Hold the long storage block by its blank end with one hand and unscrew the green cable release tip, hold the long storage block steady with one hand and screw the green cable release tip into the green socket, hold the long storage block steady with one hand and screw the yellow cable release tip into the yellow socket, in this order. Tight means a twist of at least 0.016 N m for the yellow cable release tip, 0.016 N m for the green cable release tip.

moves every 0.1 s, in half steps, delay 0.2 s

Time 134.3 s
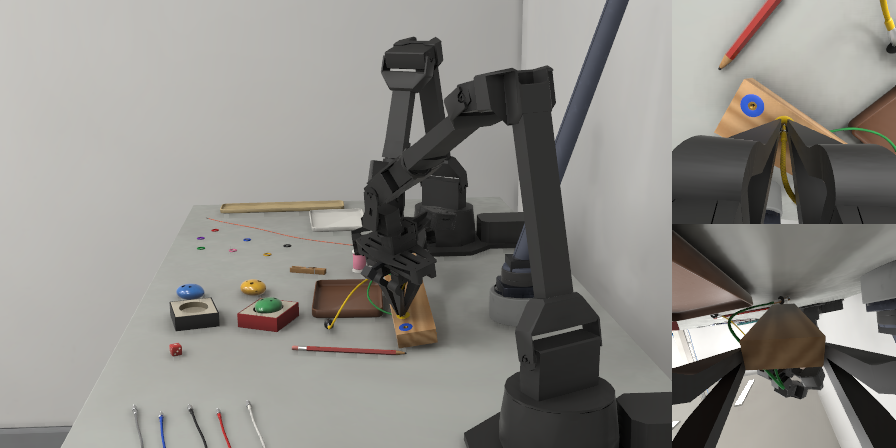C513 R531608636505521402599488502060 L525615592516597519462489592006

L499476504526628530500
L499476504521594523500
hold
hold
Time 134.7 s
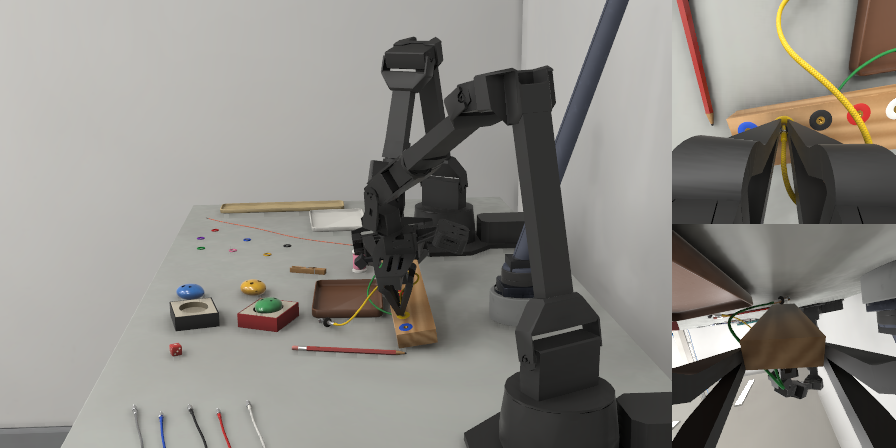C513 R531608636505521402599488502060 L525615592516597519535477591006

hold
hold
hold
hold
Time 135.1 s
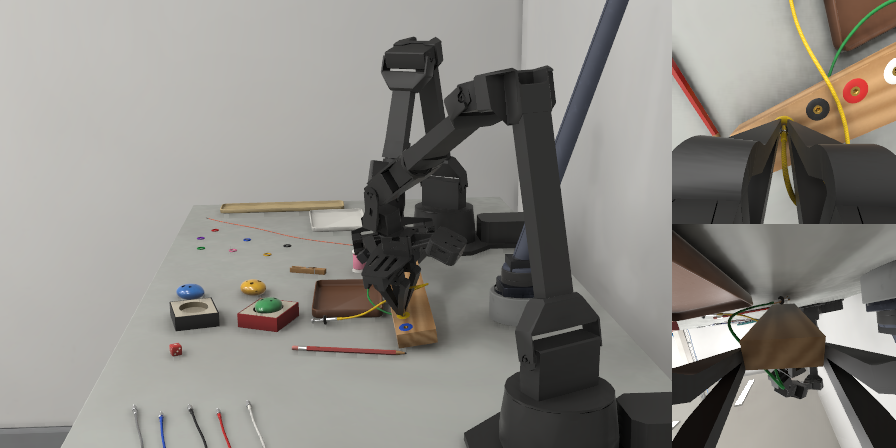C513 R531608636505521402599488502060 L525615592516597519549476584006

hold
hold
hold
hold
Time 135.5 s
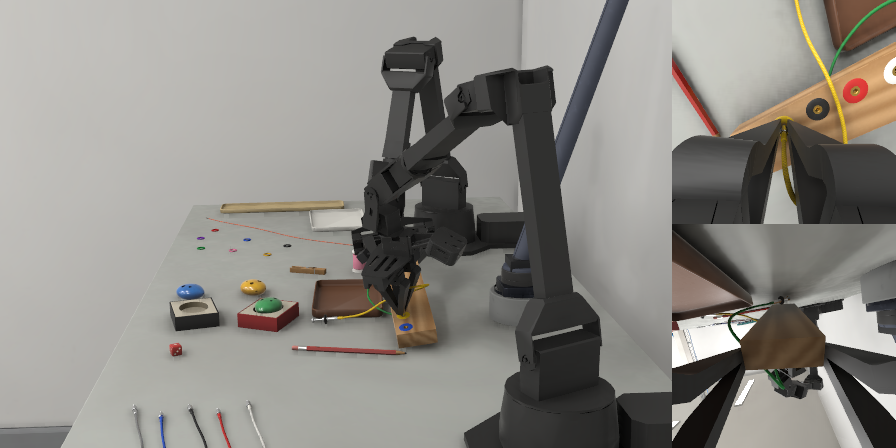C513 R531608636505521402599488502060 L525615592516597519549476584006

hold
hold
hold
hold
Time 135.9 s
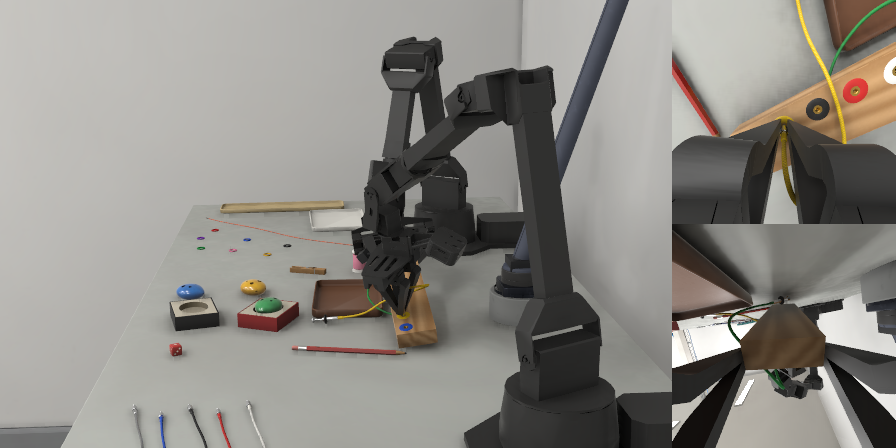C513 R531608636505521402599488502060 L525615592516597519549476584006

hold
hold
hold
hold
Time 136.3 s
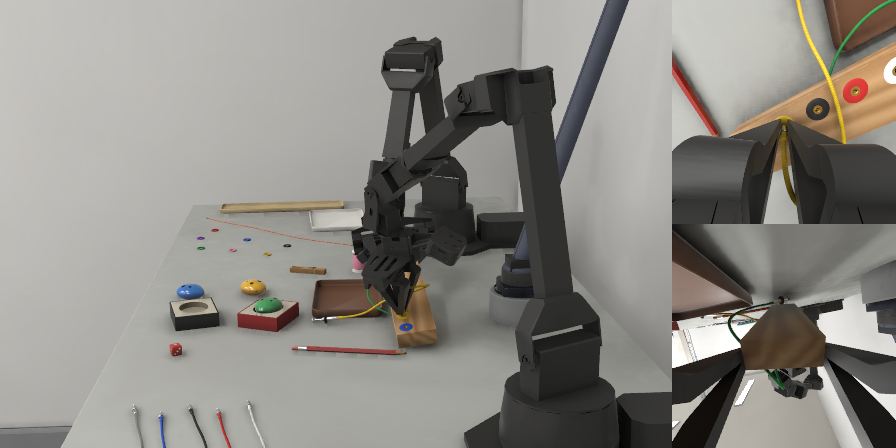C513 R531608636505521402599488502060 L525615592516597519549476584006

hold
L499476504505502503514
hold
hold
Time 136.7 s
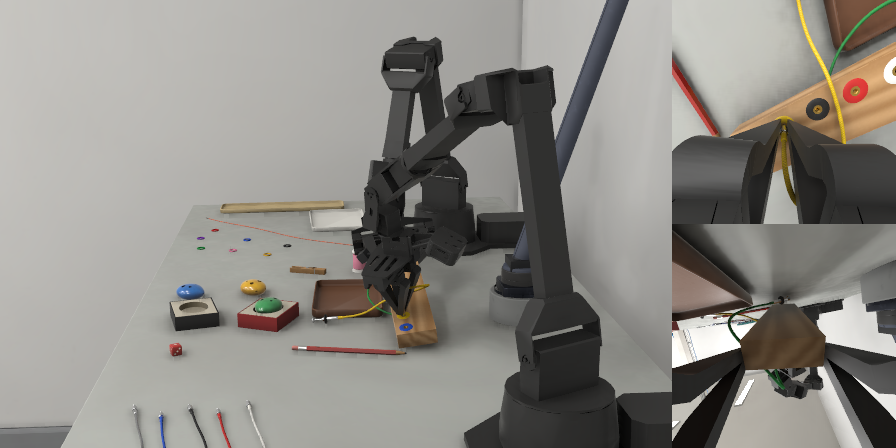C513 R531608636505521402599488502060 L525615592516597519549476584006

hold
L498476507504484501500
L498476507498446492500
L496476507491406484500
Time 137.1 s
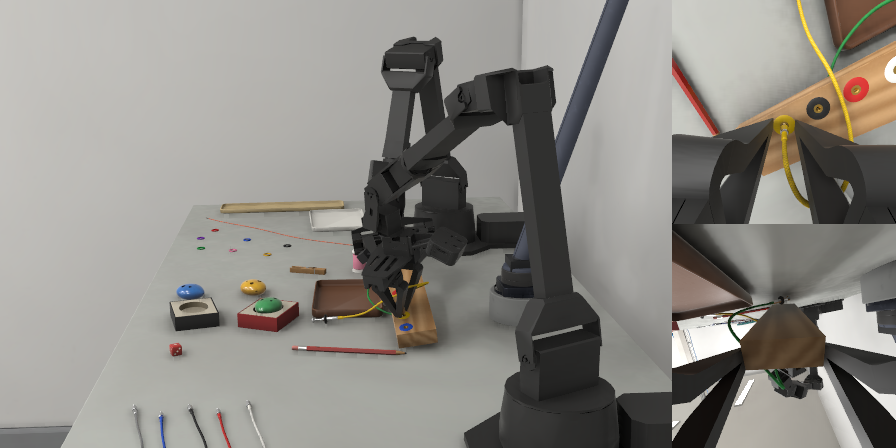C513 R531608636505521402599488502060 L526615592516597519549476584020

L496476507487380479500
L496476507484368475500
L496476507484366475500
L496476507484364475500
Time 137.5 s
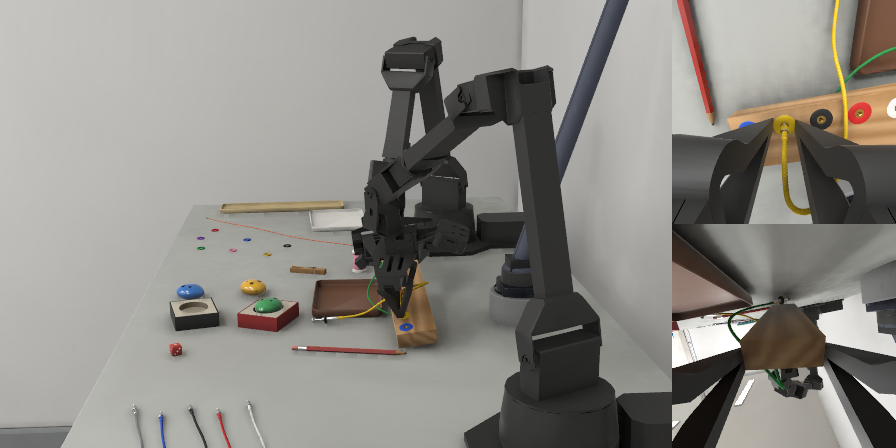C513 R531608636505521402599488502060 L526615592516597519501481598020

L496476507484364475500
L496476507484364475500
L498476507484364475500
L498476507484364475500
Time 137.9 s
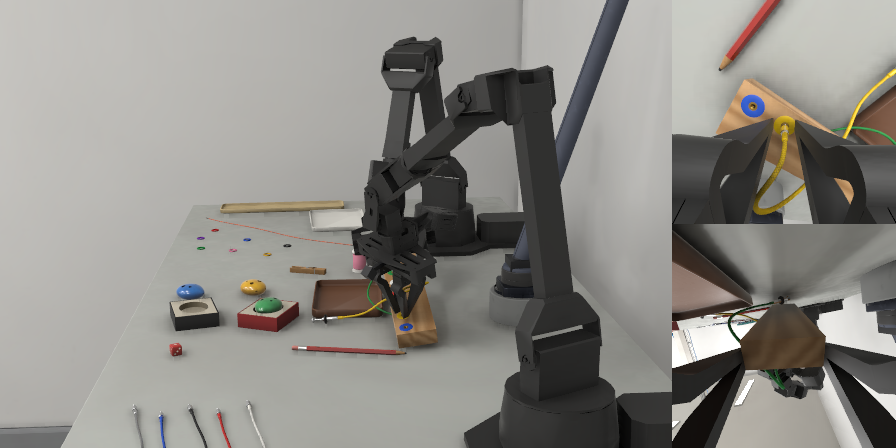C513 R531608636505521402599488502060 L526615592516597519431498572020

L498476507484364475500
L498476507484366475500
L498476507484366475500
L498476507484366475500
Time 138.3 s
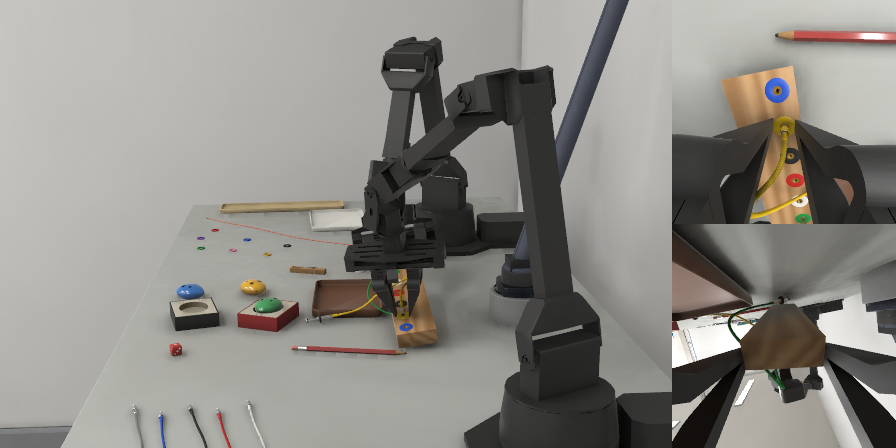C513 R531608636505521402599488502060 L526615592516597519401516503020

L498476507484364475500
L498476507484364475500
L498476507484364475500
L498476507484366475500
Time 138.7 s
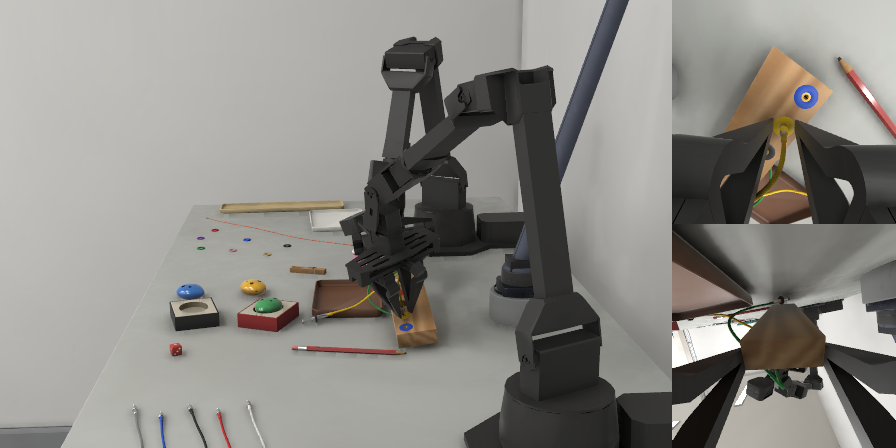C513 R531608636505521402599488502060 L526615592516597519430525433020

L498476507484366475500
L498476507484366475500
L498476507484364475500
L498476507484364475500
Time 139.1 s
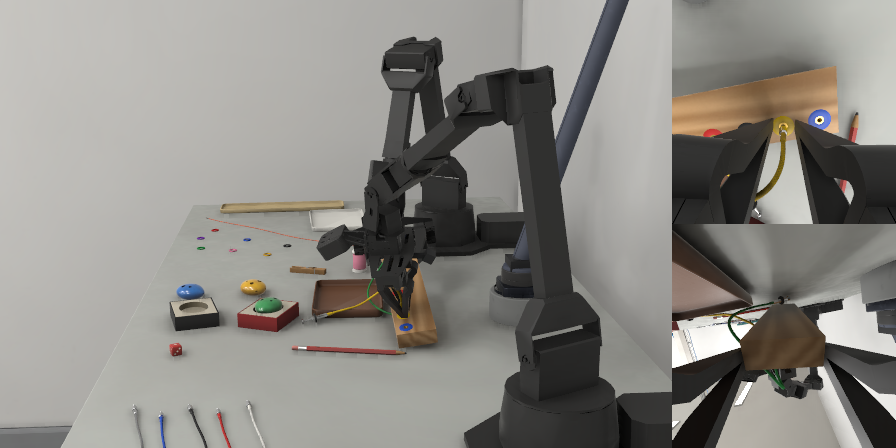C513 R531608636505521402599488502060 L525615592516597519499519402020

L498476507484364475500
L498476507487382479500
L498476507494420485500
hold
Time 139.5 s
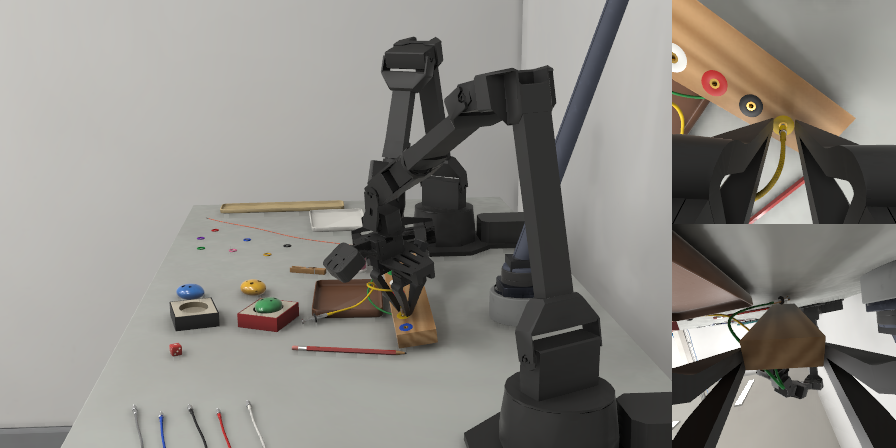C513 R531608636505521402599488502060 L525615592516597519569502428020

hold
hold
hold
L497476505505498503500
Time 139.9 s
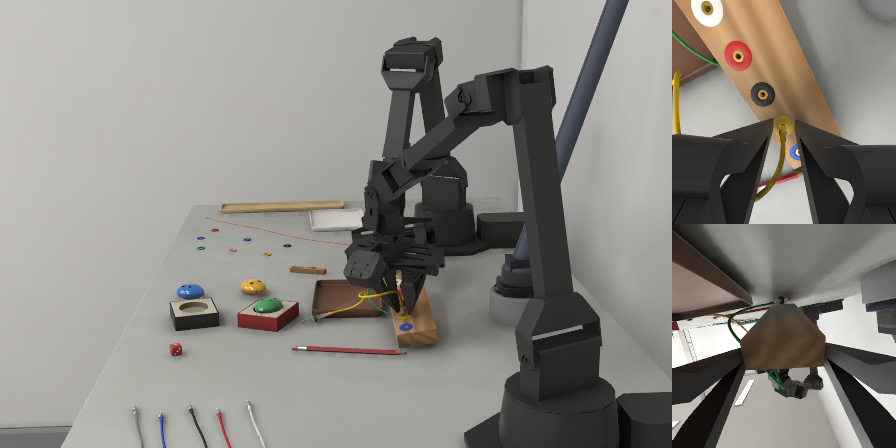C513 R531608636505521402599488502060 L526615592516597519585496447020

hold
hold
L497476505505500503480
L499476504505502503500
hold
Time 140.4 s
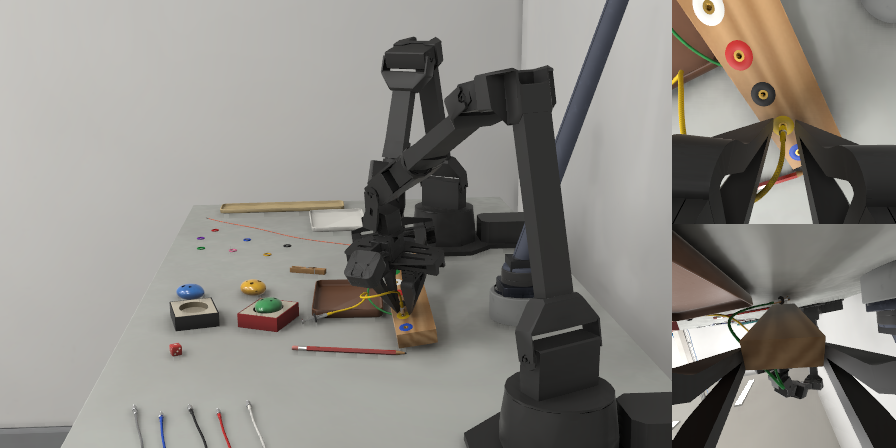C513 R531608636505521402599488502060 L526615592516597519585496448020

L497476505507508504500
L497476505512544511500
L497476503518584520500
L497476503524616526500
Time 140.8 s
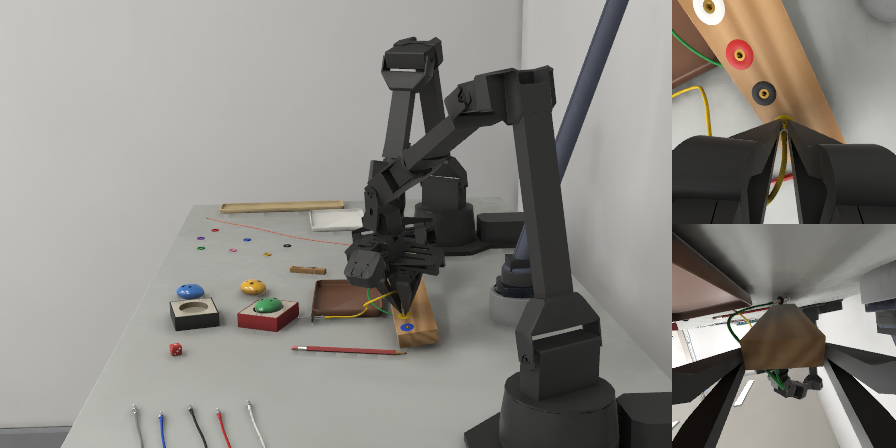C513 R531608636505521402599488502060 L526615592516597519584496446006

L497476503527630527500
L497478503528634529500
L497478503528634529500
L497478503528634529500
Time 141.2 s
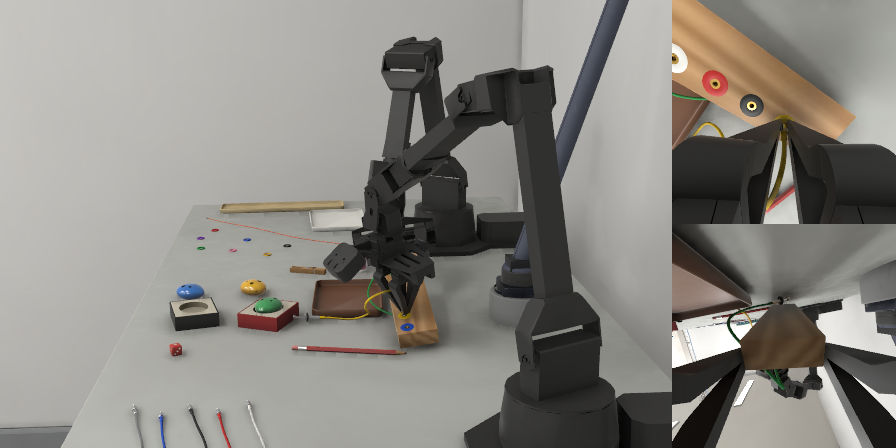C513 R531608636505521402599488503060 L526615592516597519537512408006

L495478504528634529500
L495478504526634530500
L495478504526634530500
L495478504526634530500
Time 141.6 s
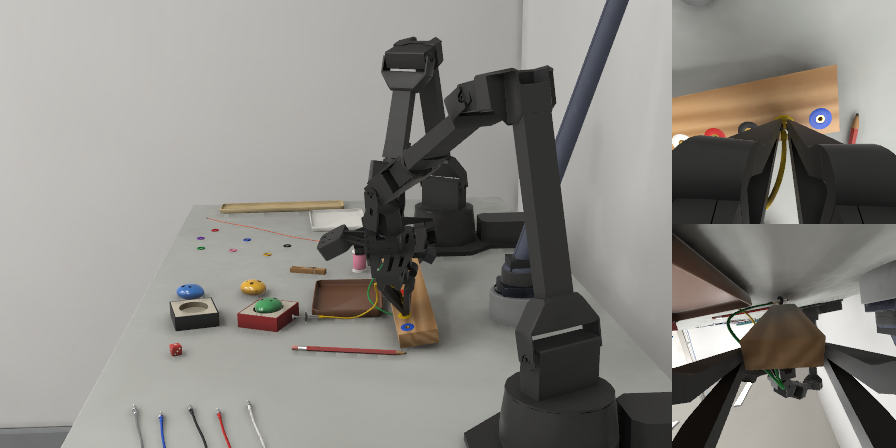C513 R531608636505521402599488503060 L526615592517597519462524411006

L495478504526636532500
L495478504526636532500
L495478504526636532500
L495478504528636531500
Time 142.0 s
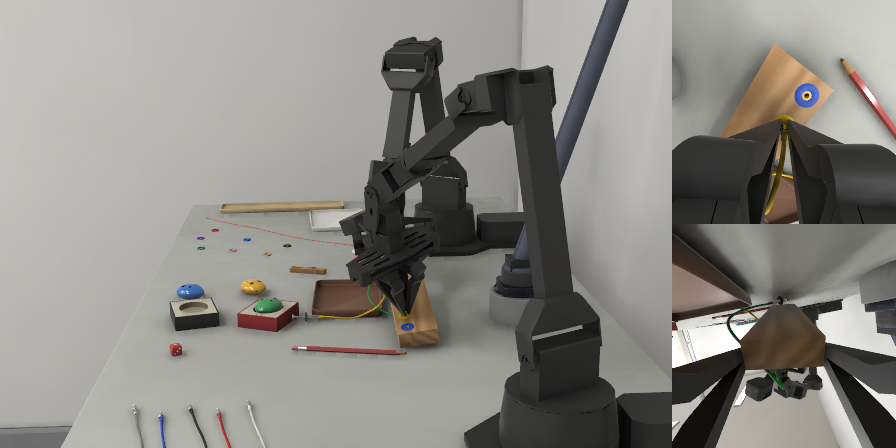C513 R531608636505521402599488503060 L526615592517597519409523465006

L495480504528636531500
L495478504528636529500
L495478504528634529500
L495478504528634529500
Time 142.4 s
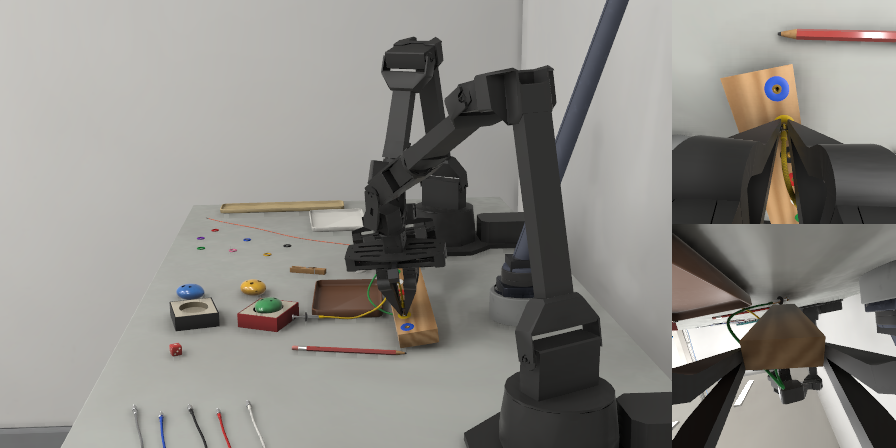C513 R531608636505521402599488502060 L526615592517597519409508540006

L493478504528634529500
L493478504528634529500
L493478504528634529500
L493478504528634529500
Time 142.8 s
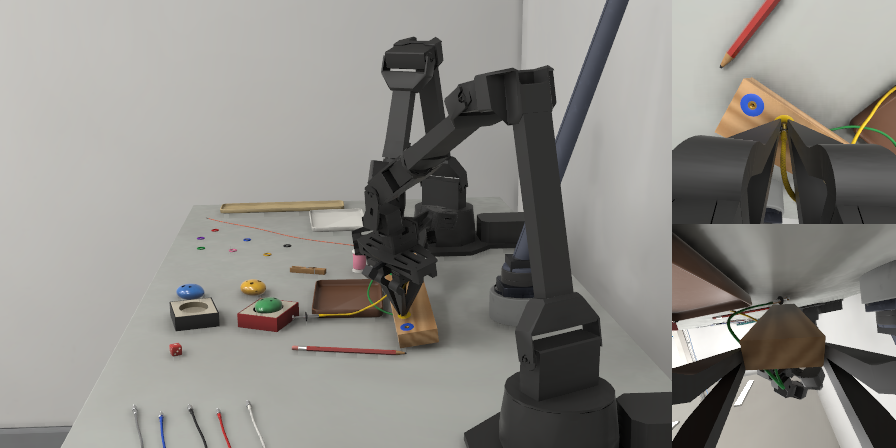C513 R531608636505521402599488502060 L526615592517597519462489592006

L493478504526626530500
L493478506521592521500
hold
L493478506509520508500
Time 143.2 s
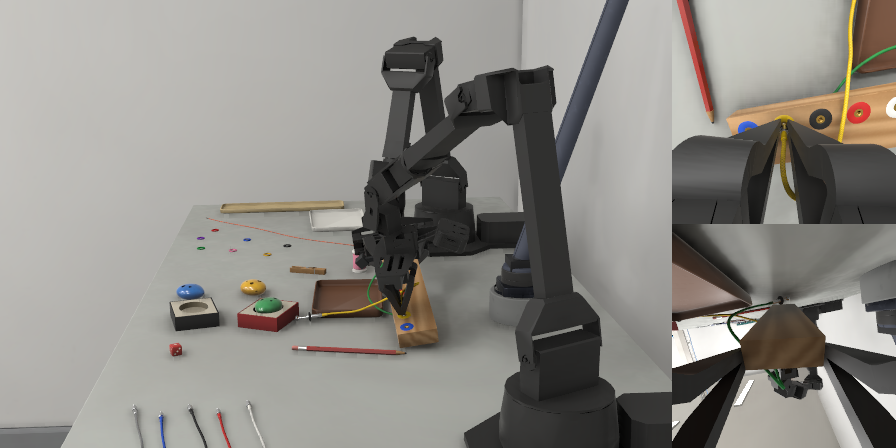C513 R531608636505521402599488502060 L526615592517597519535477591006

hold
hold
L495478506505502503513
hold
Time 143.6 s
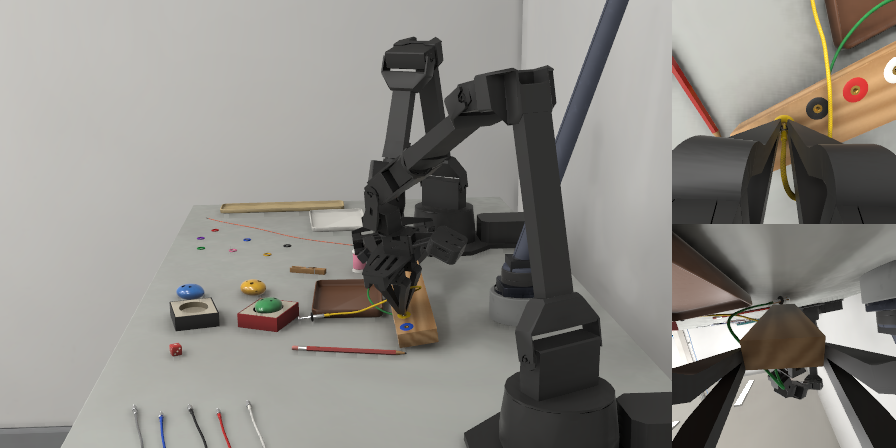C513 R531608636505521402599488502060 L526615592517597518548476584006

hold
hold
L493478506505492503500
L493478506498458494500
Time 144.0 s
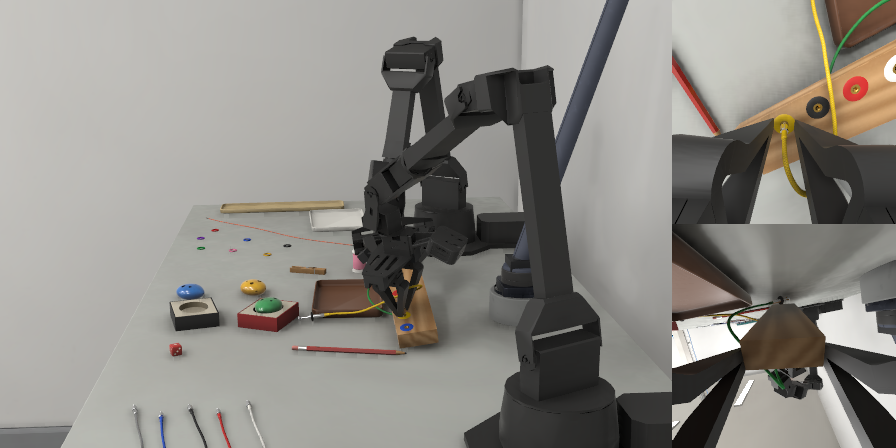C513 R531608636505521402599488502060 L526615592517597518549476584019

L493478506492416486500
L493478506486382479500
L493478506485368477500
L494478508482364476500
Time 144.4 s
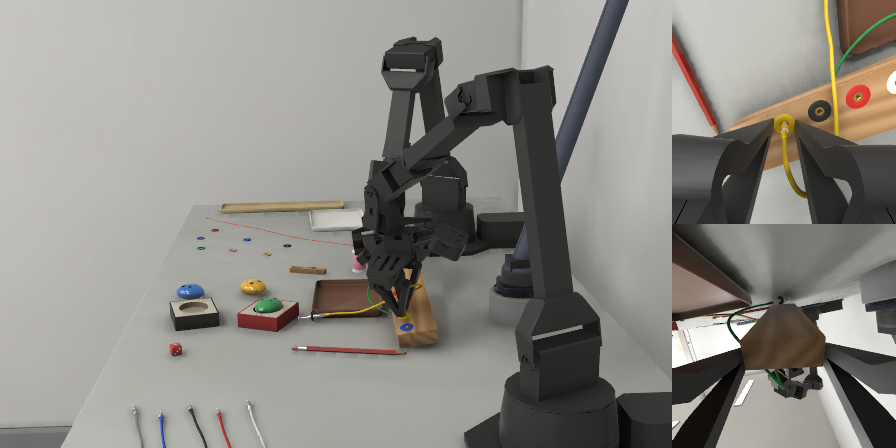C513 R531608636505521402599488502060 L526615592517597518524478594019

L494478508482364476500
L494478508482364476500
L494478508482364476500
L494478508482364476500
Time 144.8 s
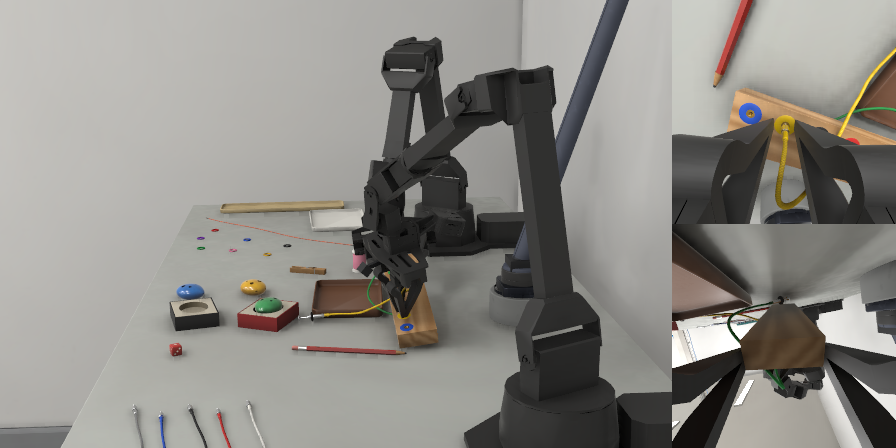C513 R531608636505521402599488502060 L526615592517597518450492586019

L494478508482364476500
L496478507484364475500
L496478507484364475500
L497476509484364475500
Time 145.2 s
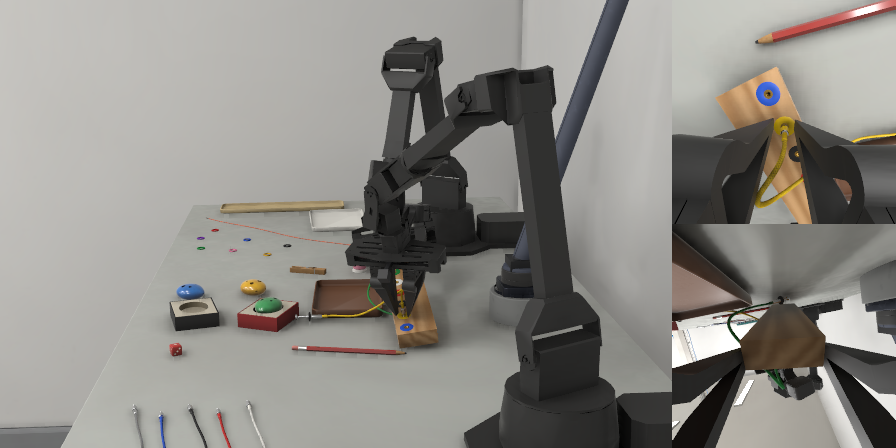C513 R531608636505521402599488502060 L526615592517597518405511528019

L497476509484362475500
L497476509484362475500
L497476509484364475500
L498476509484364475500
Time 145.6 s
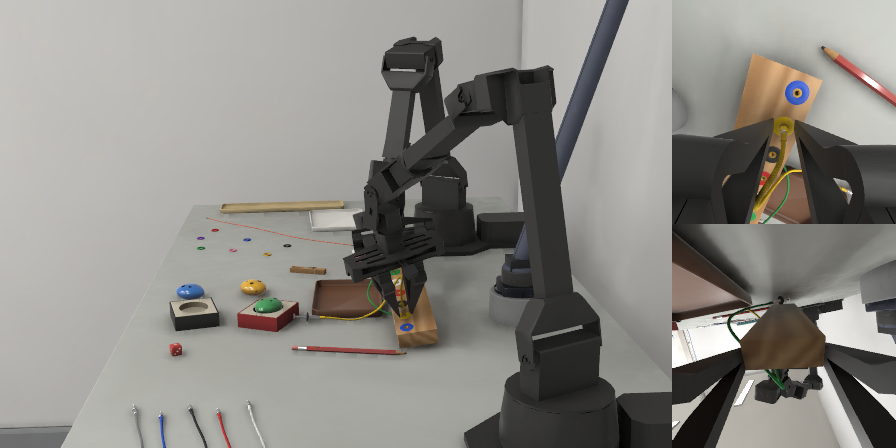C513 R531608636505521402599488502060 L526615592517597518415523452019

L498476507484364475500
L498476507484364475500
L498476507484364475500
L498476507484364475500
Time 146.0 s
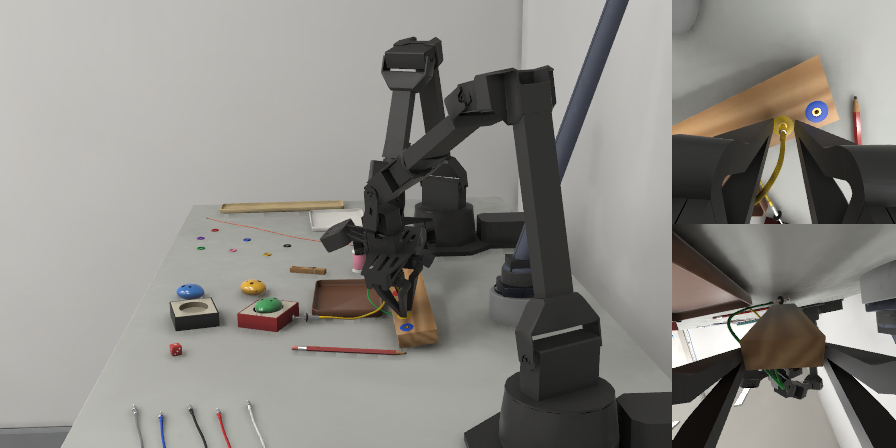C513 R531608636505521402599488502060 L526615592517597518476522405019

L498478507484362475500
L498478507482362476500
L498478507485370477500
L498478507491406484500
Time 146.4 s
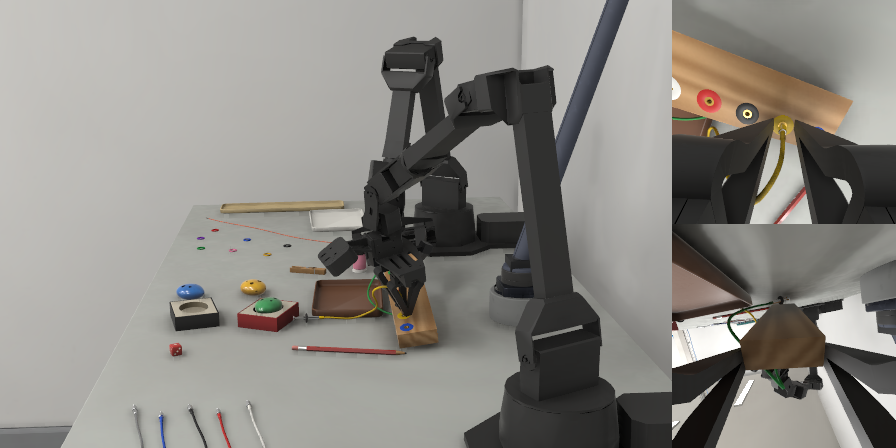C513 R531608636505521402599488502060 L526615592517597518551507414019

L498478507498448492500
hold
hold
hold
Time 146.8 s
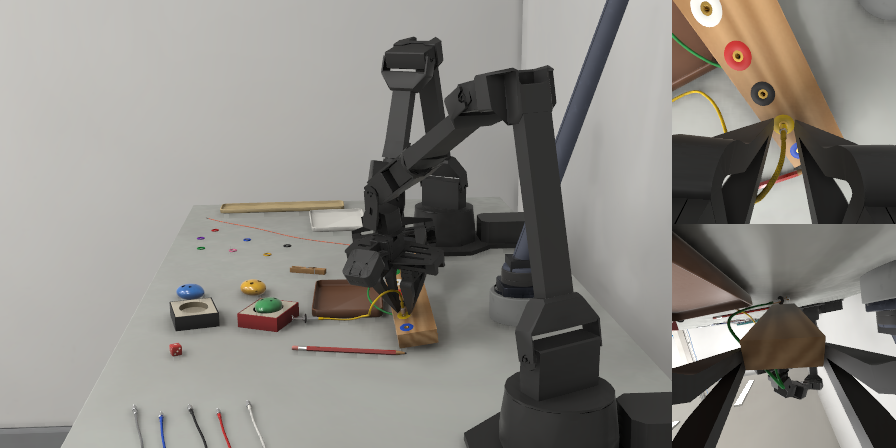C513 R531608636505521402599488502060 L526615592517597518586495449019

hold
hold
hold
hold
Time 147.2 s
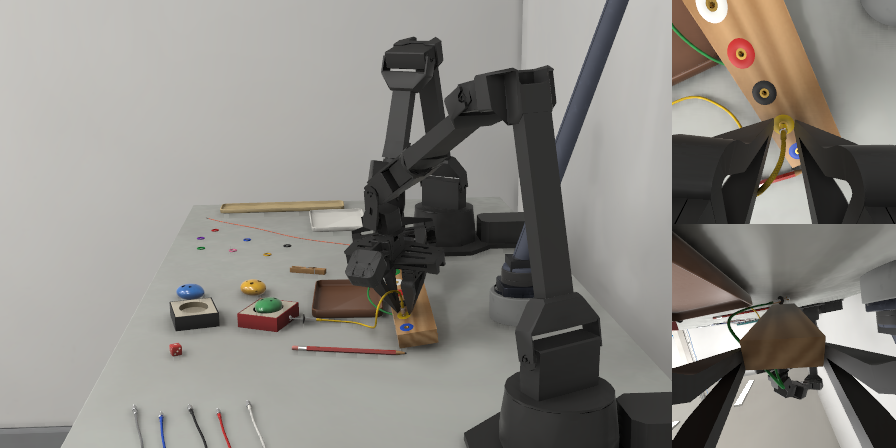C513 R531608636505521402599488502060 L526615592517597518586495450019

L498478507505500503481
hold
L500478506505502503500
L500478506506508505500
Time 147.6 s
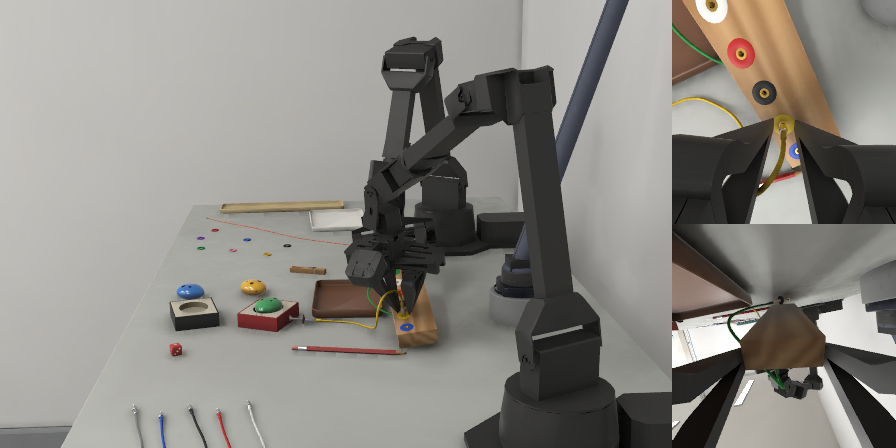C513 R531608636505521402599488502060 L526615592517597518586495450012

L500478506512544511500
L500478506518584520500
L500478506524618526500
L500478506527632527500
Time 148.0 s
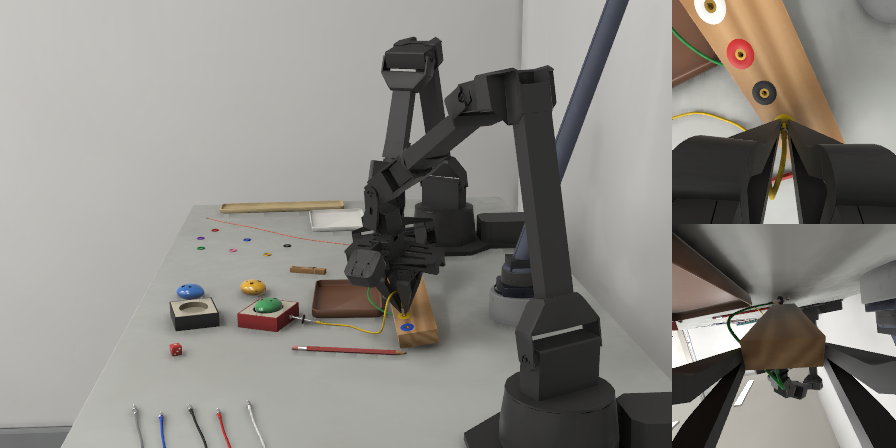C513 R531608636505521402599488502060 L526615592516597518580497441006

L500478506528636529500
L500480506528636529500
L500480506528636529500
L500480506528636529500
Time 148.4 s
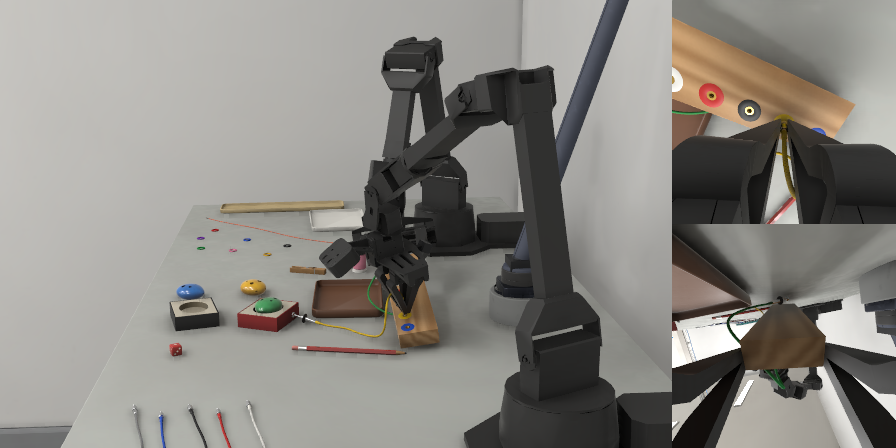C513 R531608636505521402599488503060 L526615592517597518521515403006

L498480507528636529500
L498480507528636529500
L497480505528636529500
L497480505528636529500
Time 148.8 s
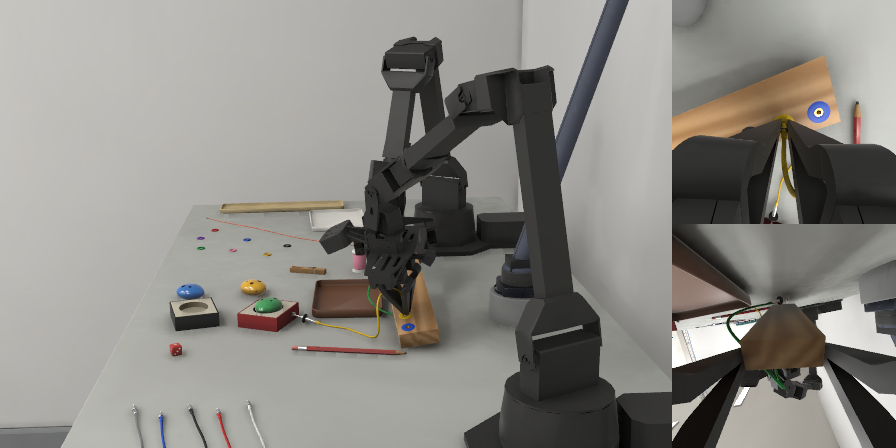C513 R531608636505521402599488503060 L526615592517597519447525419006

L495480506528636529500
L495480506526636530500
L495480506526636530500
L495480506526636530500
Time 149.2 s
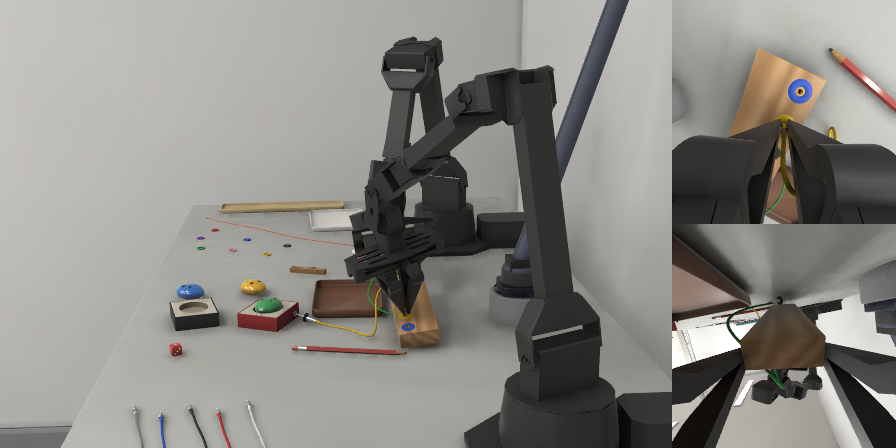C513 R531608636505521402599488503060 L526615592517597519404520483006

L495480506528638529500
L493480506528638529500
L493480506528636529500
L494480508528636529500
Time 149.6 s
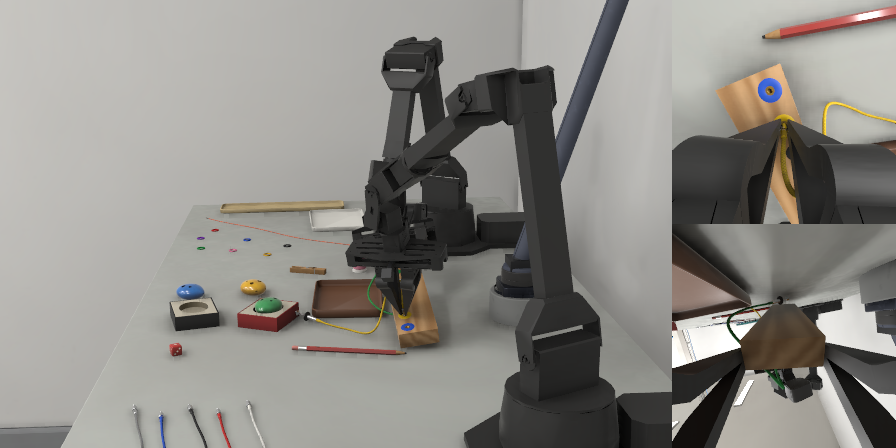C513 R531608636505521402599488503060 L526615592517597518417504556006

L494480508528636529500
L496478507528636529500
L496480507528636529500
L493480506527628527500
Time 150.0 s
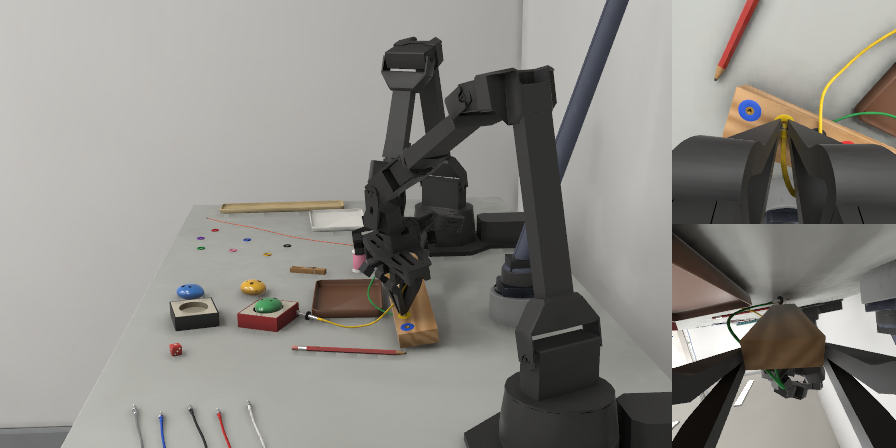C513 R531608636505521402599488502060 L526615592517597518480485597006

L494480508521594521500
hold
L496480507509520508500
hold
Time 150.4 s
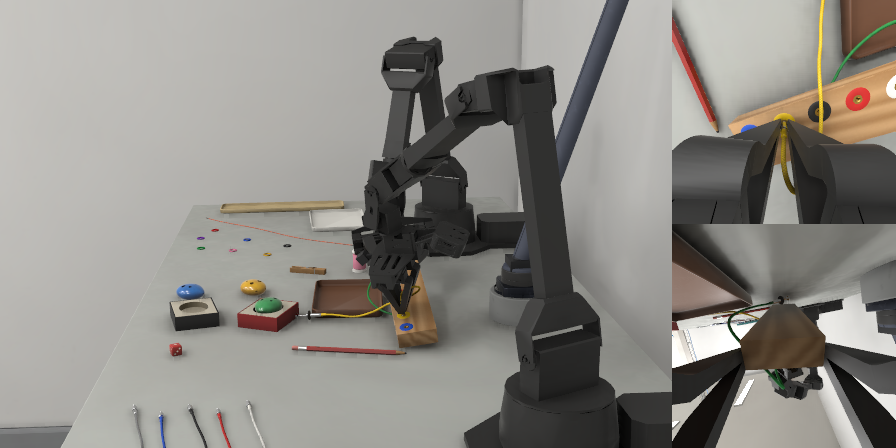C513 R531608636505521402599488502060 L526615592517597518544476587006

hold
hold
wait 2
L496486507505502503525
L497490505504500501500
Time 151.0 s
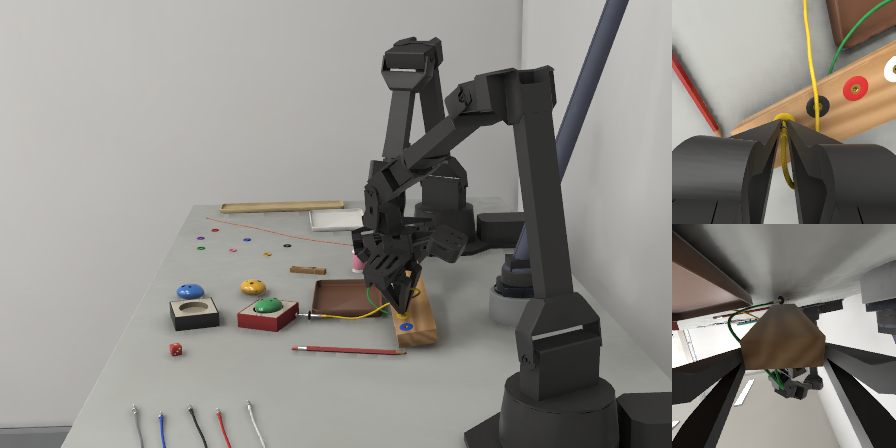C513 R531608636505521402599488502060 L526615592517597518548476585006

hold
L497486505502492499500
L495470504498458494500
L494452502492416488500
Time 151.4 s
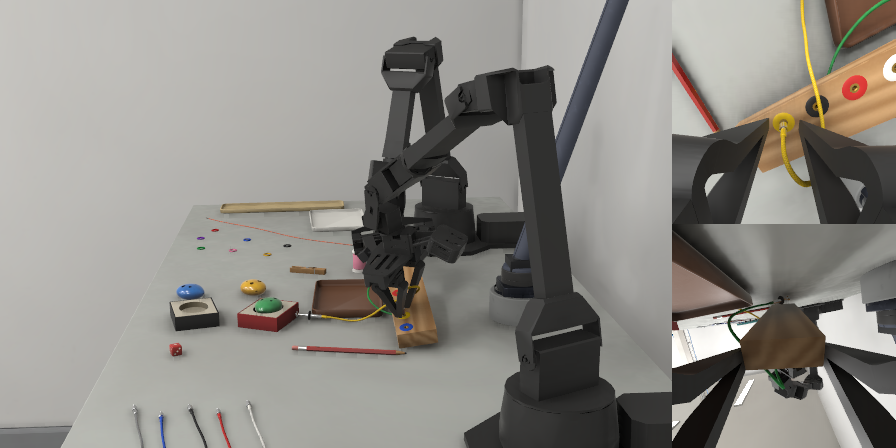C513 R531608636505521402599488502060 L526615592517597518548476584030

L491436498488386481500
L489420499488372481500
L484406496488368481500
L484404494488374481500
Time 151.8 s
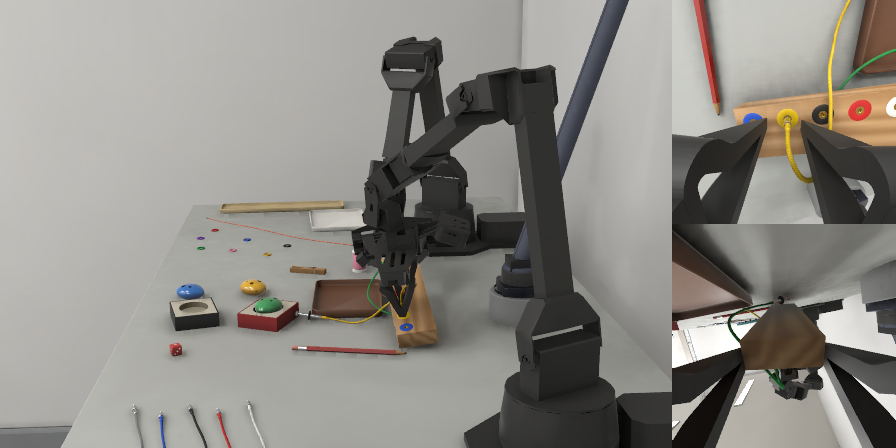C513 R531608636505521402599488502060 L526613591518597517506482598031

L484416494492408488500
L487436500498448494500
L490452503
hold
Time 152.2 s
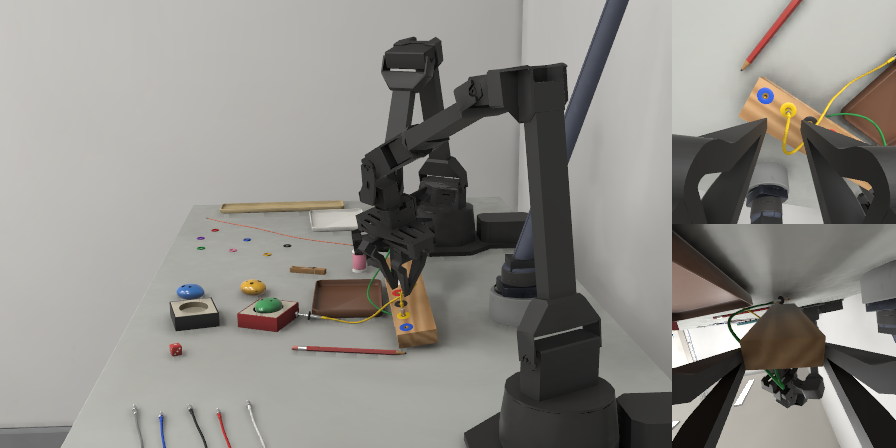C513 R531608636505521402599488502060 L525604589517597517443496582031

R499486498 L491458505507490504500
R516480497494500502500 L485432498503454497500
R537474497492500502500 L478404488496418493500
R556474500490498501500 L469402472491406492500
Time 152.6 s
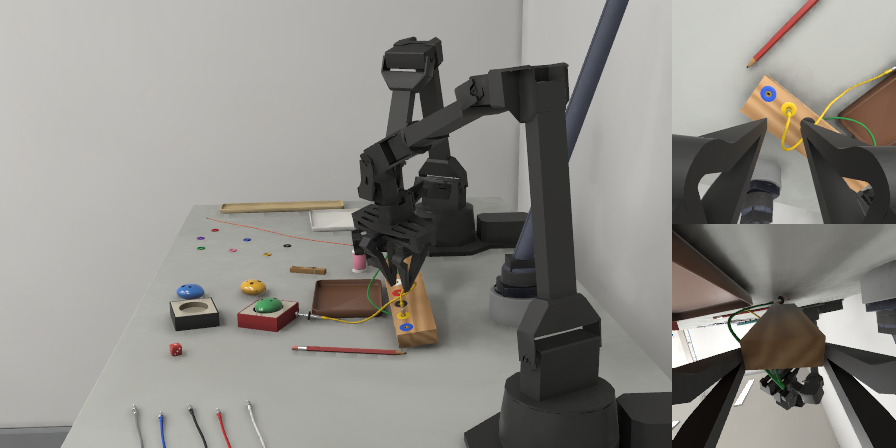C513 R531608636504521402599488502060 L525603589518597517437498577031

R569472500 L459416454491414497500
R571472500 L441430428488416501500
R565472502492498500500 L423432404483406505500
R546476514502498501500 L417432383479394506500
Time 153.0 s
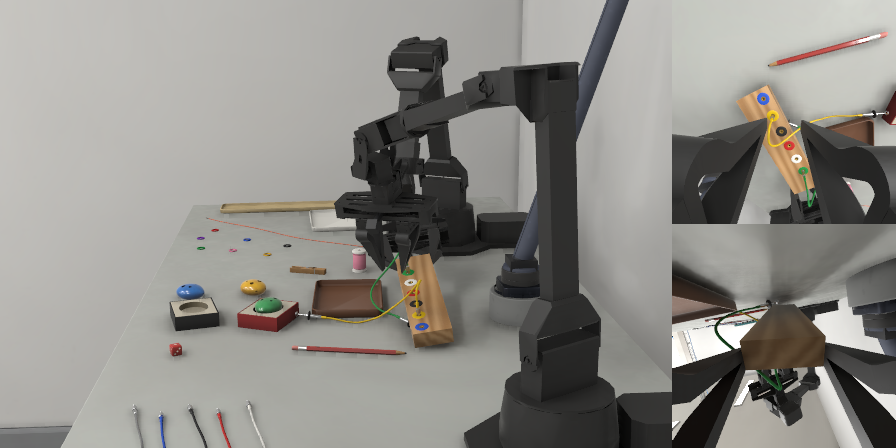C513 R540609637505520402599487502060 L520594583514598516408507538031

R523480527515496502500 L420432371477388507500
R506486542526496503500 L431436366478386509500
R501492554533494505500 L442440367478390511500
R499496561536494508500 L458448381483404511500
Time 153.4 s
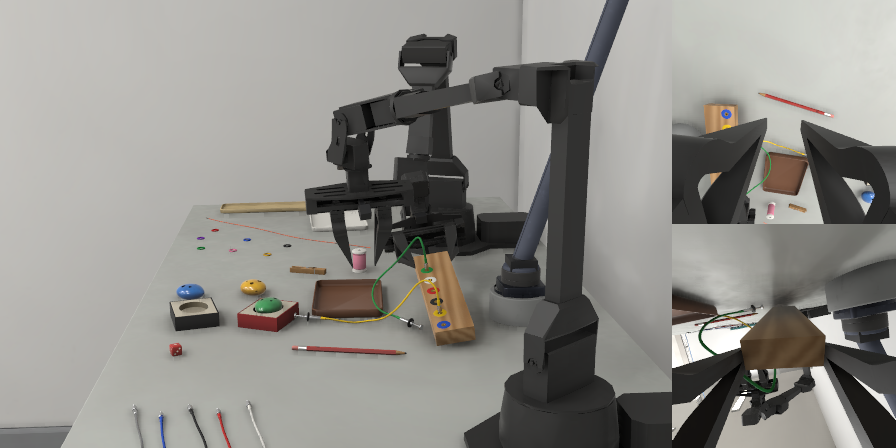C513 R545608639507525404599487503060 L509587568507599509401508487031

R498500565538492509500 L471454402487424512500
R497506568541494513500 L484464434493450511500
R498512571542494515500
R495516575541494517500
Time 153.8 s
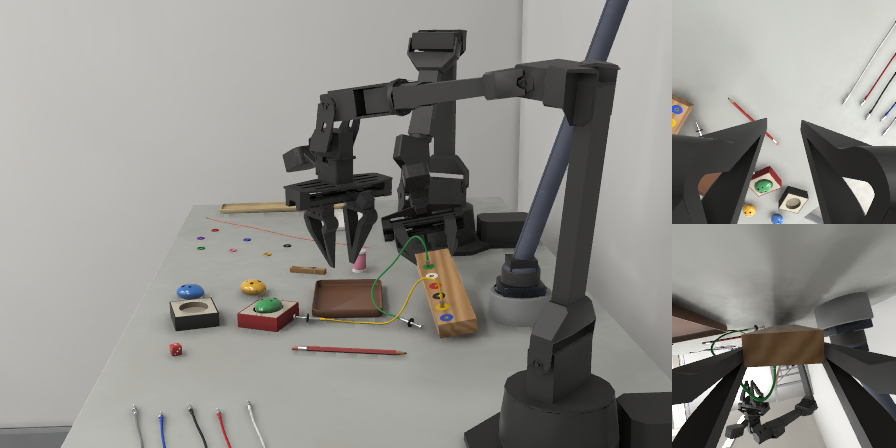C513 R546610649510548413599488505060 L501582550500600498422499438031

R493518575541492519500
R493520573539492520500
R494520571539492520490
R490518565536492514490
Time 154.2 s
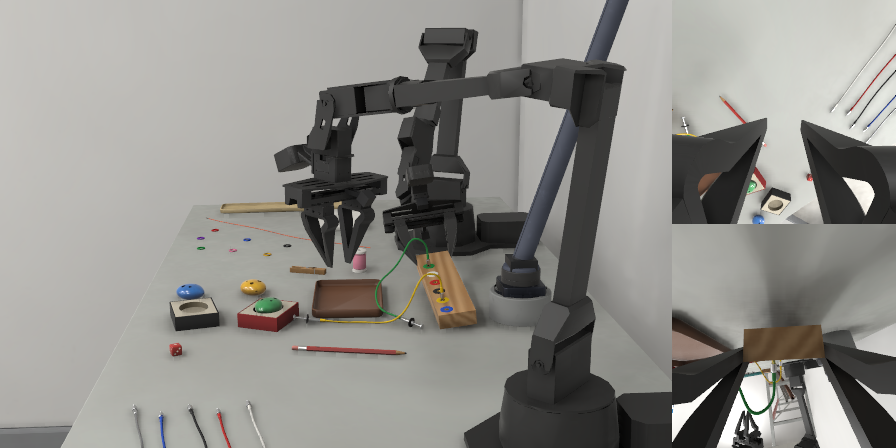C513 R546614661509568427600493506059 L501581548500600497424498435031

R487514560534492509490
R484516559534490502500
R485514556532488497460
R484508551531486493490
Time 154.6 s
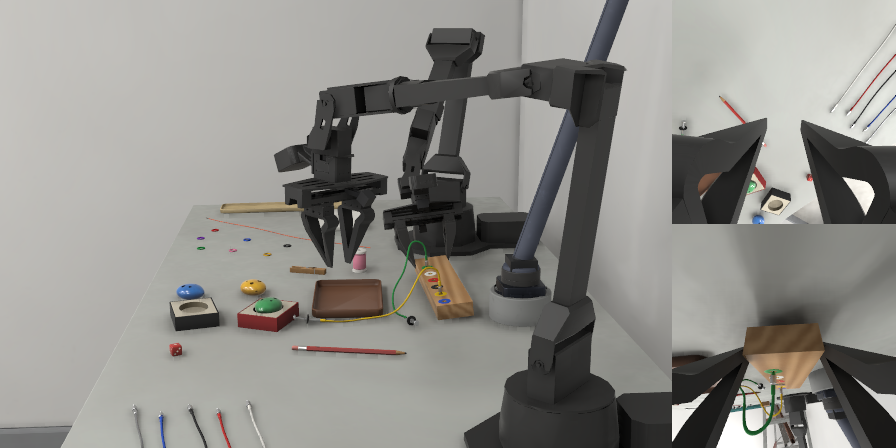C513 R545619672509582444600494507059 L501581548500600497424498435031

R481504547531484493490
R482502545529484493490
R487502541527482494500
R512500540524480497500
